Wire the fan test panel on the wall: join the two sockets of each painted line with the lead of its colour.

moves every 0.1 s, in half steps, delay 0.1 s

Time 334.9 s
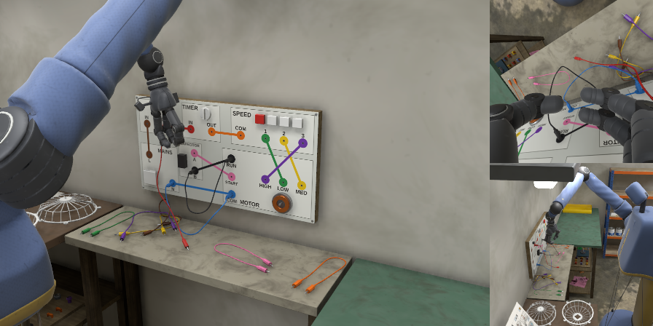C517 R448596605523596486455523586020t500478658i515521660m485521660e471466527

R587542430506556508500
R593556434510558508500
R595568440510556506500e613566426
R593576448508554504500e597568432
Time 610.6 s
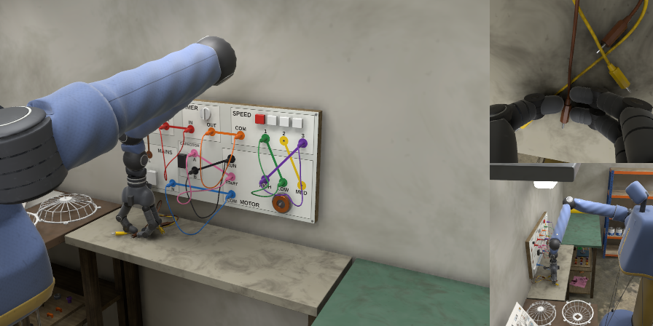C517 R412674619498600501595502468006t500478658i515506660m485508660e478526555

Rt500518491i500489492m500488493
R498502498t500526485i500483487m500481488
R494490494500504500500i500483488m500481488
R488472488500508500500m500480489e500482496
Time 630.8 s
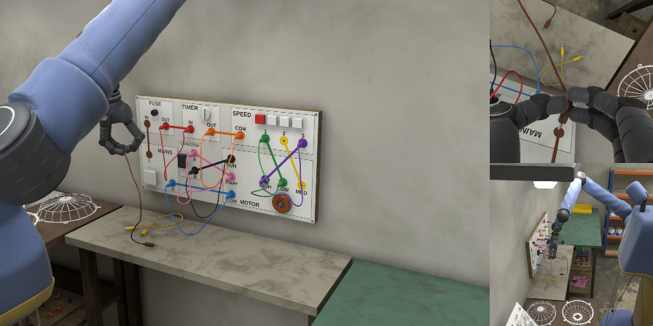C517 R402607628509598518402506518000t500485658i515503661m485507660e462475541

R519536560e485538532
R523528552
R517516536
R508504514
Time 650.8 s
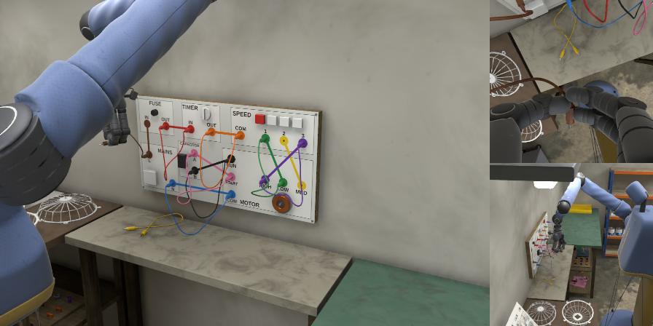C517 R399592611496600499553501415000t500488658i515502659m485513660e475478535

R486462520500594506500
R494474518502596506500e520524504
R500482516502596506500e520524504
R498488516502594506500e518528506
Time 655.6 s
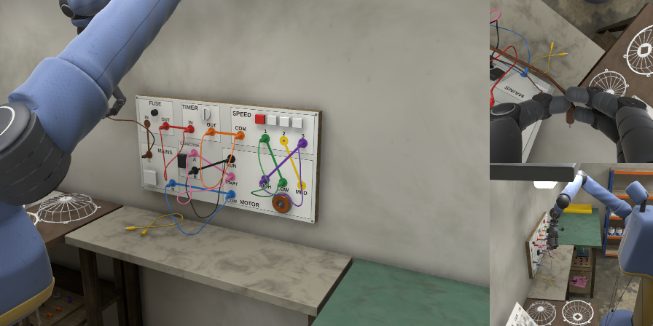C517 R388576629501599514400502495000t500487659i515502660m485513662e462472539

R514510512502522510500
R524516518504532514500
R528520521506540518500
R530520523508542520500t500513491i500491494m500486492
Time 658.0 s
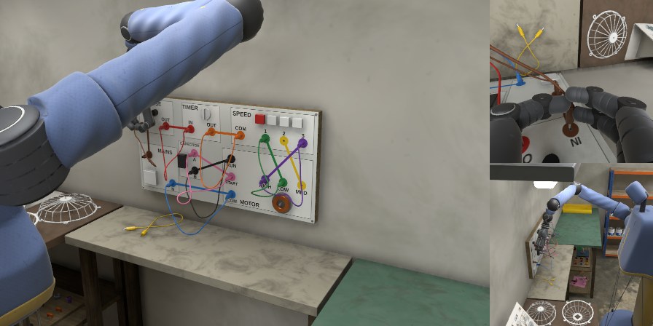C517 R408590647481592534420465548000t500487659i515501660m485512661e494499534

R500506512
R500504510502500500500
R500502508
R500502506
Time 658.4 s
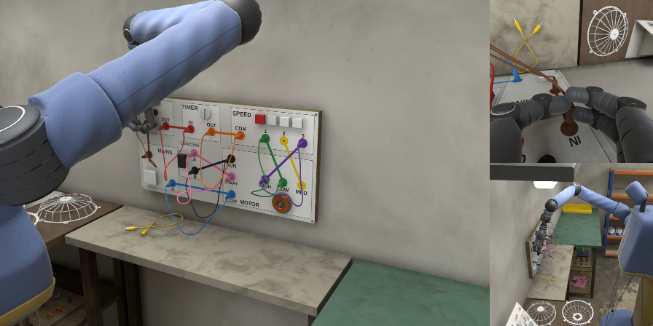C517 R409592650480592535420465548000t500487659i515501660m485512661e493501536

R500502506
hold
Rt500515490i500490493m500485492
Rt500517489i500488492m500483491
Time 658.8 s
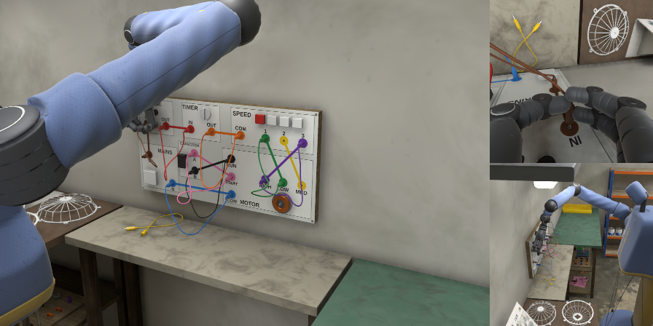C517 R409592651481592535420465548000t500487659i515501660m485512661e493501536

Rt500519486i500486490m500481489
Rt500522483i500484488m500479487
R500492502t500524482i500482487m500477486
R502488502
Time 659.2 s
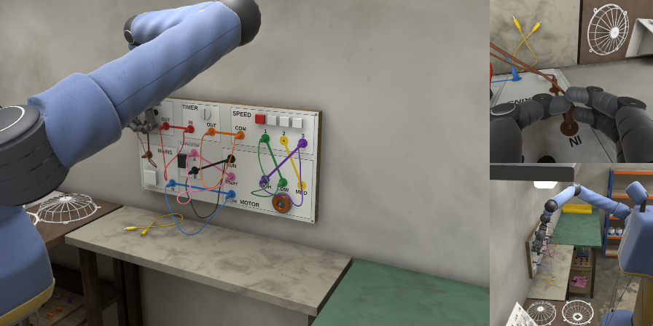C517 R409592651481592535420465548000t500487659i515502659m485512661e493501536

R504488502
R506488504
R506490508
R508492512e494496504
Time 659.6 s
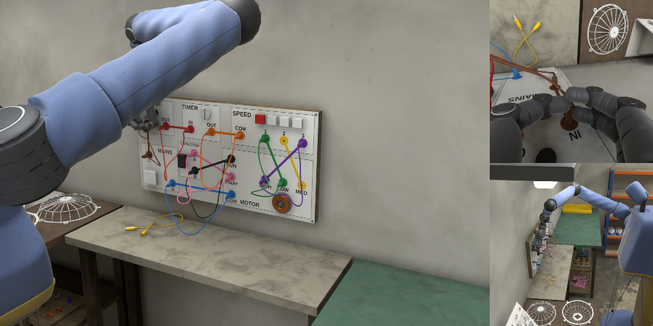C517 R410591652480592535419465548000t500488659i515502660m485512661e493501536

R510494514m500477485
R508494516
R508494514
hold
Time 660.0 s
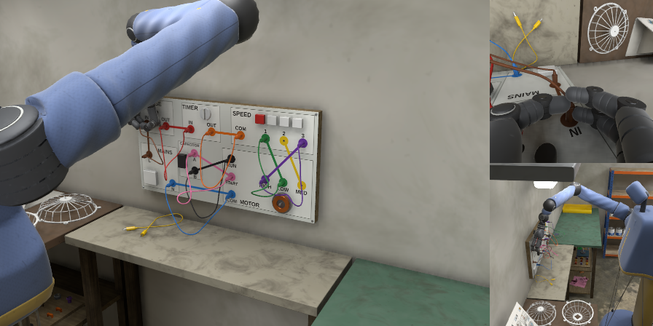C517 R411590653480592534419465547000t500487659i515502660m485512662e492500536

hold
R502496506m500477485
R498496500t500517487i500490491m500484489
R496496500t500502496i500506498m500497495
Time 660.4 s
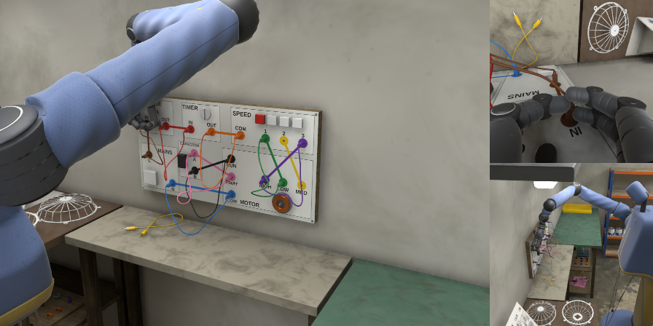C517 R411591653480592535419465548000t500487659i515502660m485512662e492500536

Rt500492499i500518500m500507498
Rt500490500i500520501m500508499
R496492496t500490502i500516502m500509501
R492486482t500495501i500506501m500504501
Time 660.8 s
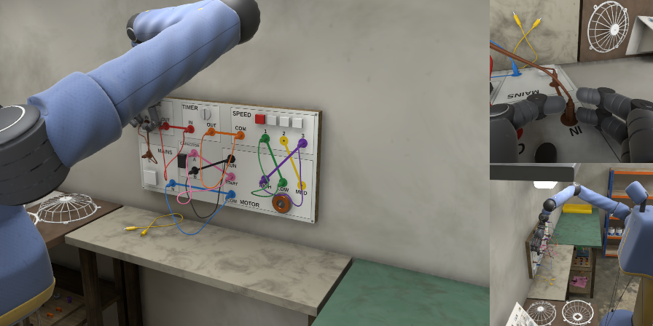C517 R411590653481592535420465548016t500480658i515518659m485519660e492500536

R489476468t500499500
R479472450t500501500i500499500m500499500
R467480435498498498500e510482480
R459490431494492496500t500501500e496476490
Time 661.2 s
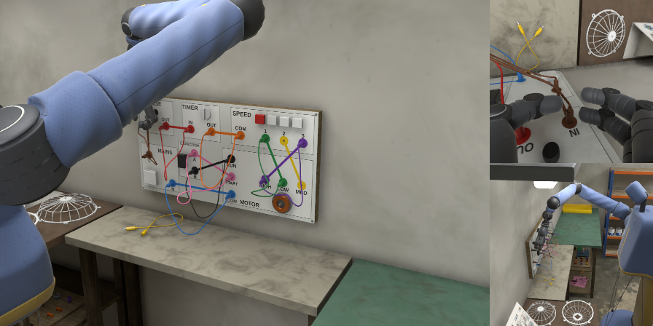C517 R408586645481592535419465548021t500477659i515521660m485521660e494498533

R455496433488482490500
R455504437480472484500
R453508439476464478500
R453510439475460474500
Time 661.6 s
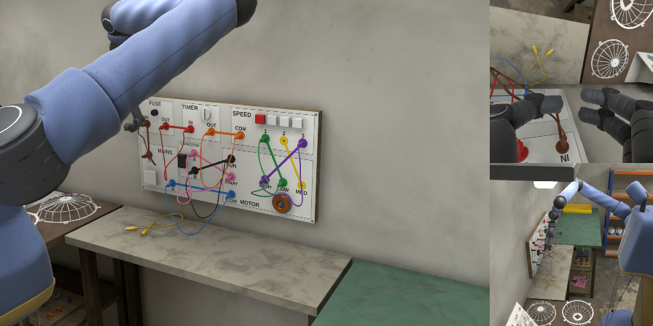C517 R400586630485596523410477537020t500478659i515521660m485521660e490491533

R453510439477462474500e407446532
R463506451482470478500e412440518
R475504466488480482500e426444509
R486502482494490490500e456468505
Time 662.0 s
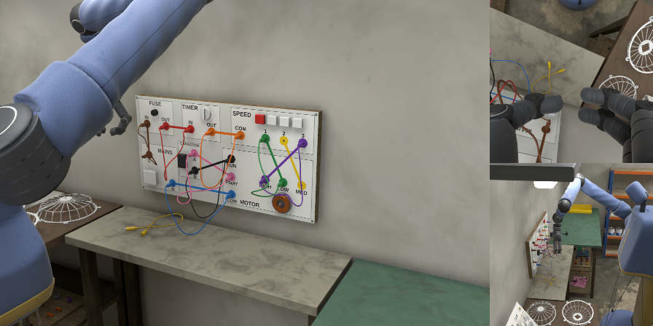C517 R391589617500600507401499513020t500478659i515521660m485520660e468476538

Re484492504
hold
R498498500
hold
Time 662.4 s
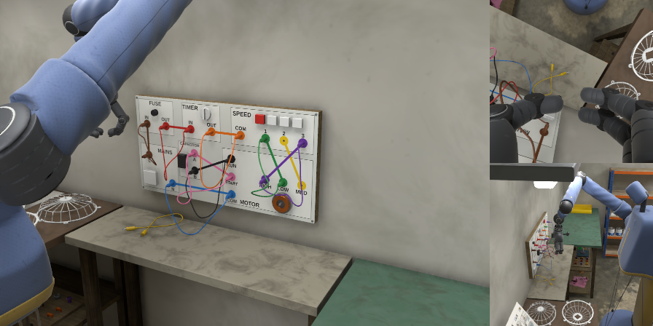C517 R391589617501600506401500512020t500478659i515521660m485520660e466474538

hold
R494498498
R492498498
hold
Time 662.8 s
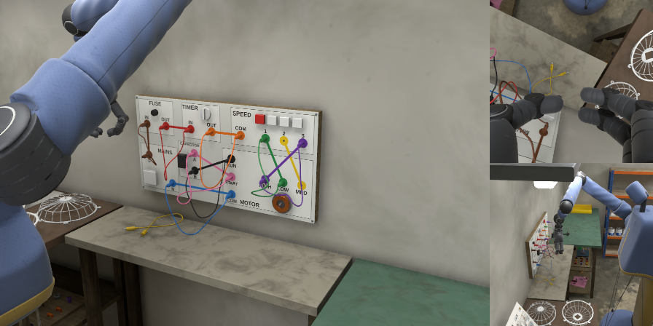C517 R391589616501600506401501512020t500478659i515521660m485520660e466474538

hold
R496508498498488500500
R494520498498474500500
R494534498498460500500
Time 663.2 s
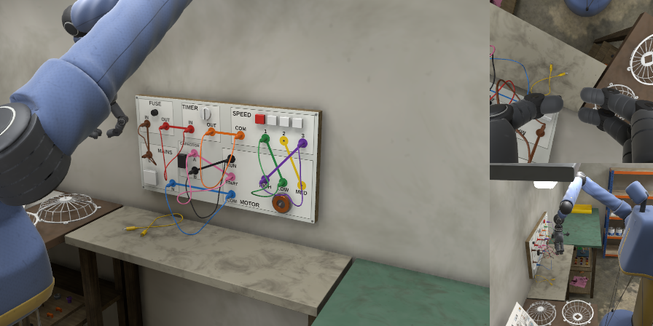C517 R390591616501600505400500505020t500478659i515521660m485520660e466475539

R492546498498446500500e498514512
R490558498498430500500e492514516
R490568496498420498500e488518520
R490574494498414498500e482520522
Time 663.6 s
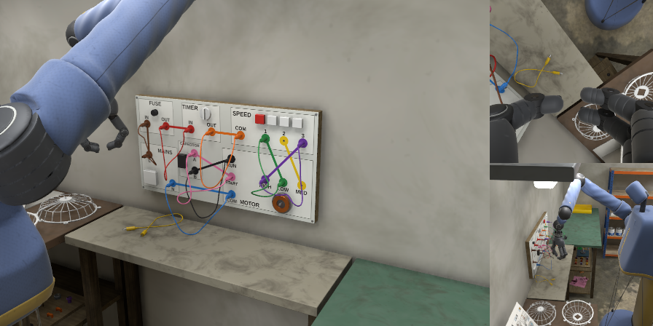C517 R389604616499600503412500453020t500478659i515521660m485520660e464478542

R492576496498410498500e476520526
R494580498498410496500e467520529
R498586504498410496500e461522533
R510596514496414492500
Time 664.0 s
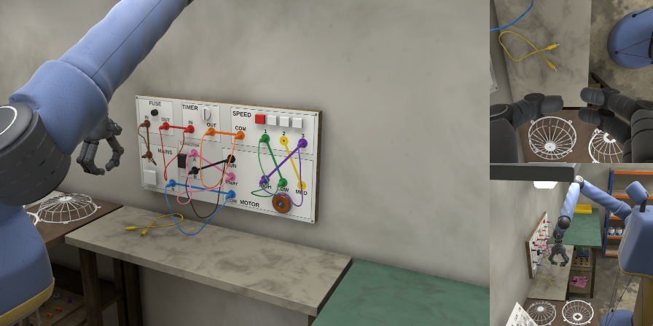C517 R388621615500600500454500411020t500478659i515521660m485520660e459481546

R523602526496422490500
R533600537498434488500e459554545
R539594539500446488500e493584546
R535580535502458488500e513590538
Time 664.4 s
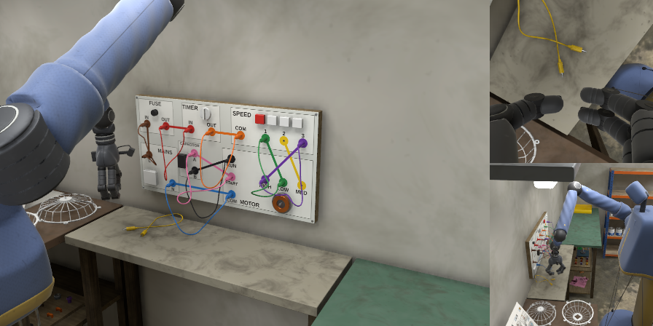C517 R394643622507600499509498400020t500478659i515521660m485520660e448489556

R529568527504466490500e513582530
R522548518504474492500e514564520
R514530514502482494500e506540512
R506512506
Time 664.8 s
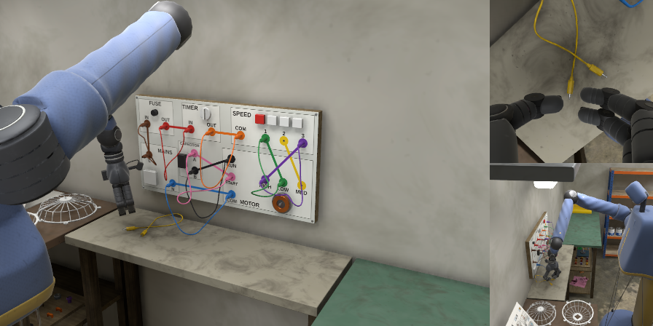C517 R401657628513599502533498406020t500478659i515521660m485520660e451506562

R500502500502498498500
hold
hold
hold
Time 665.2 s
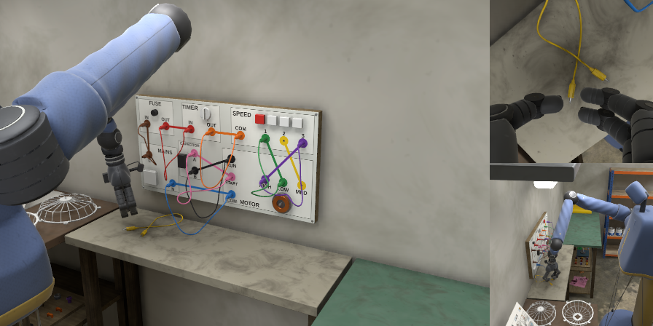C517 R402658628514599503535498406020t500478659i515521660m485520660e451507563

R498498500
R500498502
hold
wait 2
R506510500498500502500
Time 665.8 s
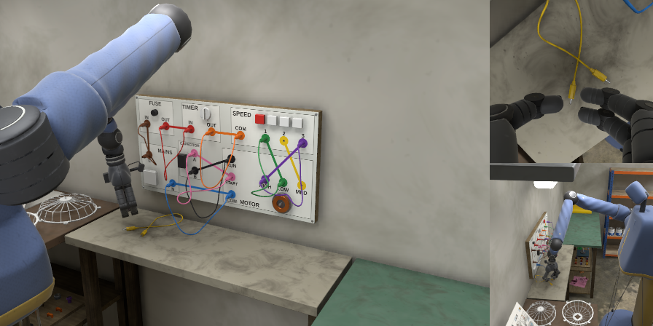C517 R402658629514599503535498406020t500478659i515521660m485520660e451507563

R512524502494498504500
R516540502492498506500e536564507
R518550502492498508500e544578507
R516548502494498506500
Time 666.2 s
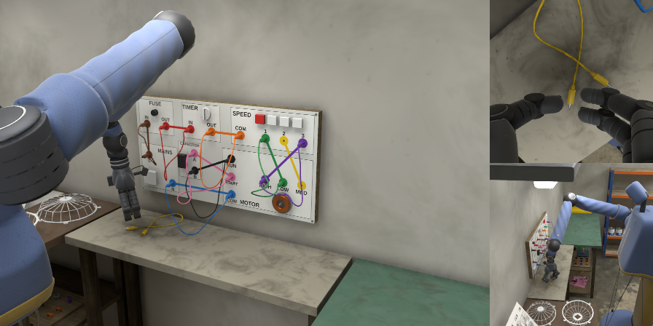C517 R405665629510599499536495407020t500478659i515521660m485520660e457518564

R508538500
R500528498500500500500
R496518498
R498510500
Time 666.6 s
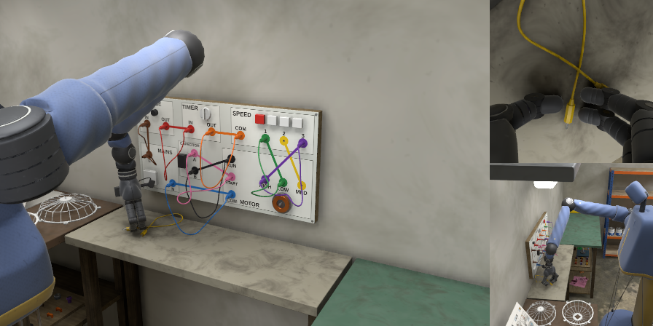C517 R407673629508600496537494407020t500478659i515521660m485520660e458523565

hold
hold
Rt500504501i500496501m500495500
hold
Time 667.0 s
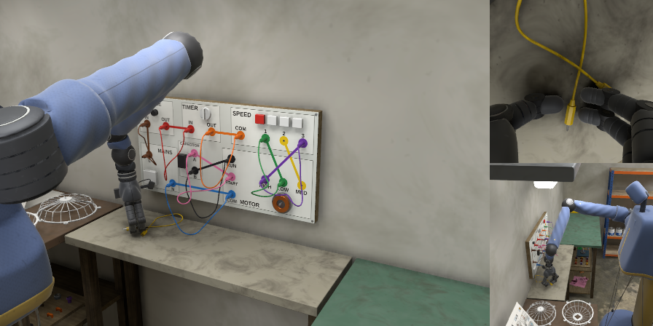C517 R406674629508600496537494407020t500478658i515521660m485520660e457524565

Ri500495500m500495500
Rt500503500i500495500m500495500
Ri500495500
Rt500503501i500495500m500496501
